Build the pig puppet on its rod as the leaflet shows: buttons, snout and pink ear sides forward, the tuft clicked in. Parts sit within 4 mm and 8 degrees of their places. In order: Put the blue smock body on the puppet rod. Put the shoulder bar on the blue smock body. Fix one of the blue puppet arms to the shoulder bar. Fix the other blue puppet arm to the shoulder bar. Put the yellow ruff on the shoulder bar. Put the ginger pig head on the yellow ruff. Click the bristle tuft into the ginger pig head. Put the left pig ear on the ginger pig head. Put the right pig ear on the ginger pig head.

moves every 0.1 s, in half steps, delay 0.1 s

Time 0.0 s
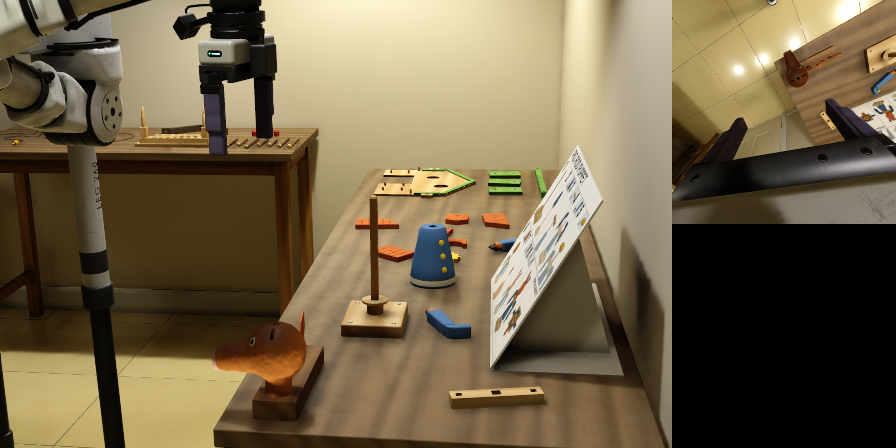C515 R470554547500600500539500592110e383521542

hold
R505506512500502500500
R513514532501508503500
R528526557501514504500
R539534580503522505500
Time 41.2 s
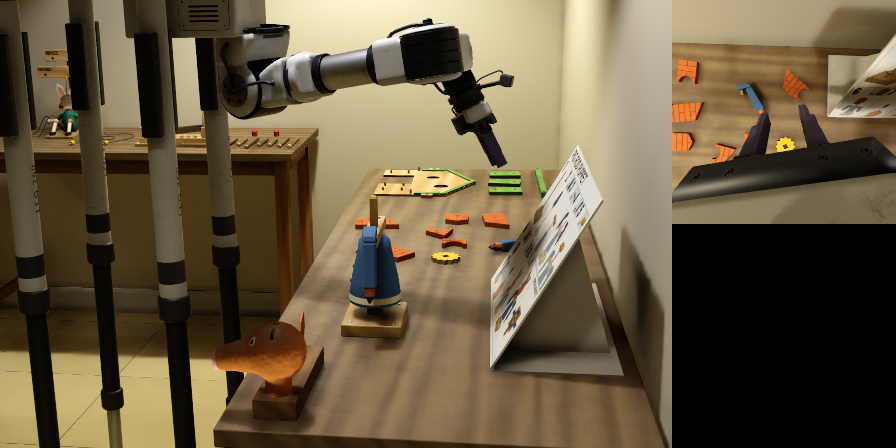C515 R580601724538592492508488401040e538536640

R523584545498484579519
R524580542495484574500
R525576540492484569500
R526570538491486560500
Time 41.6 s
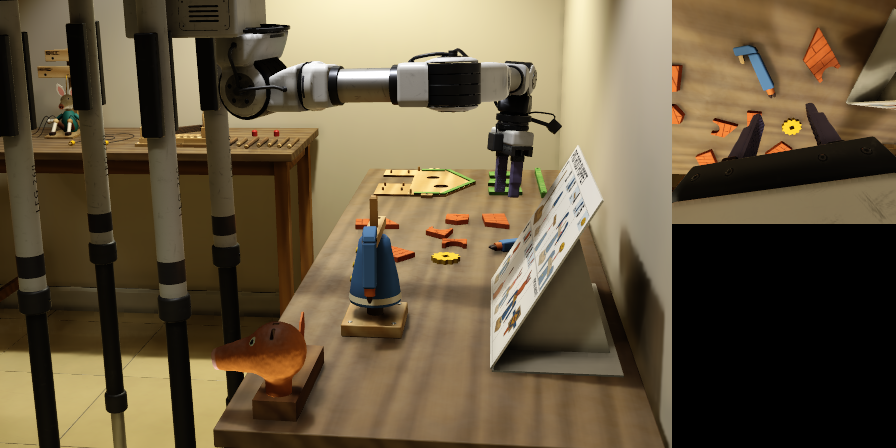C515 R585618733486599492525496403059e548550657

R526564536491490548500
R527558532492492537500
R525550527493494527500
R520538521494496517500
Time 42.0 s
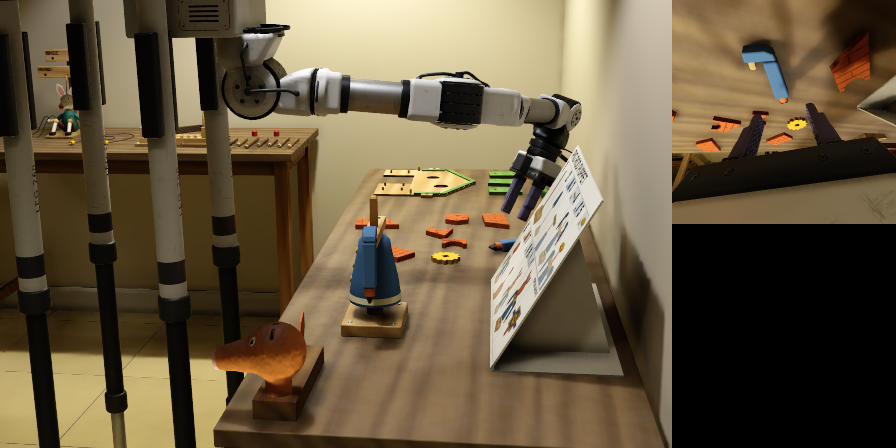C515 R590631740454587484533500405059e553562685

R511520510
R506506500
hold
hold
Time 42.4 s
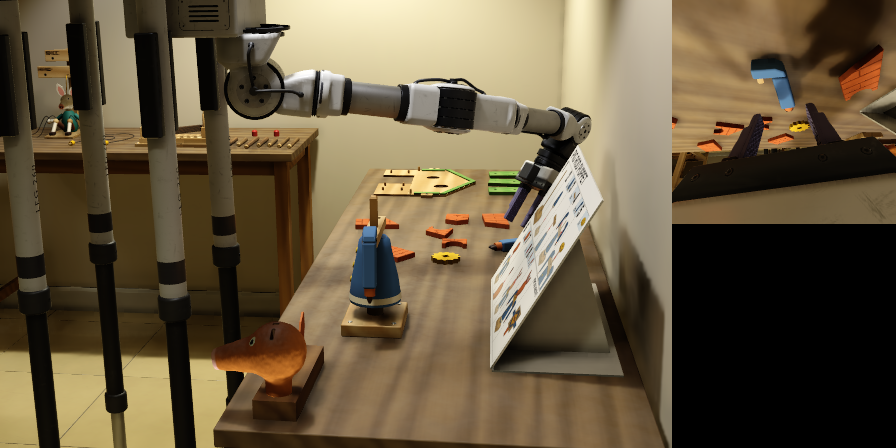C515 R592635742450585482534500406059e552566699

R502500501
hold
R495508496
R485522489500500500494
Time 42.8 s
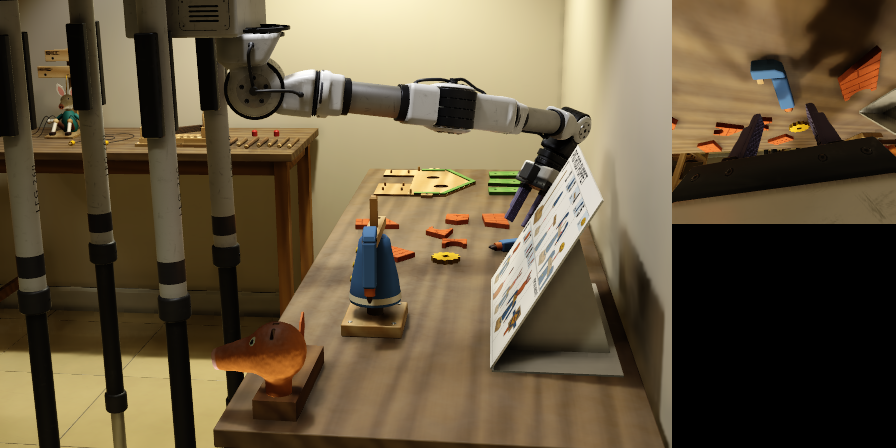C515 R592635742450585482534500406059e552566699

R480534483
R478542484500498500500
R478542489
R481538494
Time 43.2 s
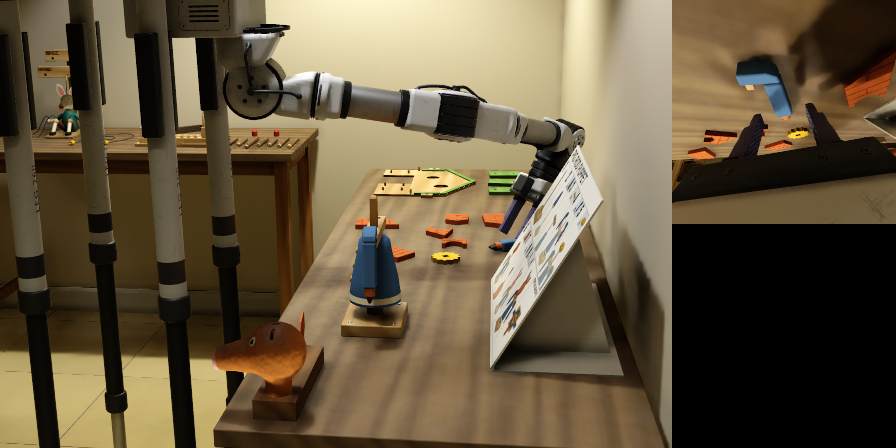C515 R588642740450585482535500406053e552569693

R489526494500500500494
hold
R498502499500500500496
hold
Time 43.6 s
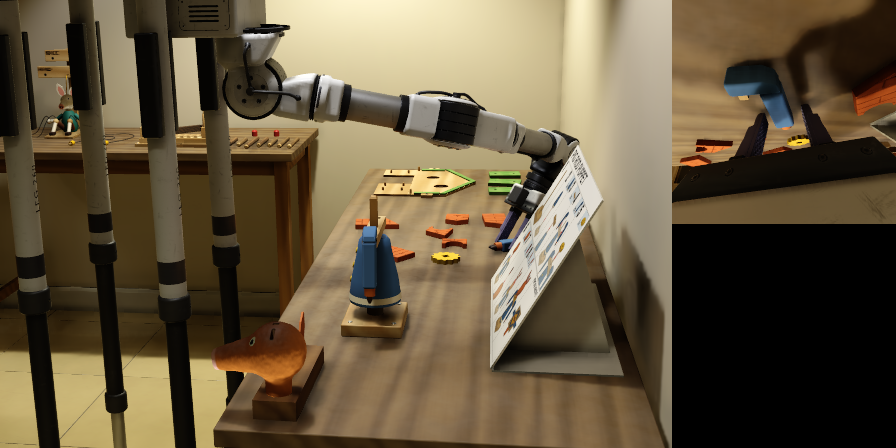C515 R586647739450585482535500406043e551571691

R500500500500500500494
hold
R500500500500500500494
R500500500
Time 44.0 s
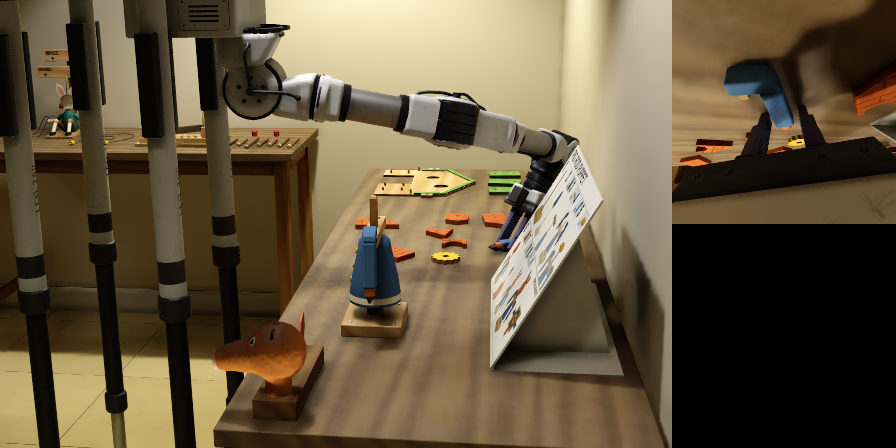C515 R586647739450585482535500406031e551571691

R500500500500500500494
hold
R500500500500500500494
hold
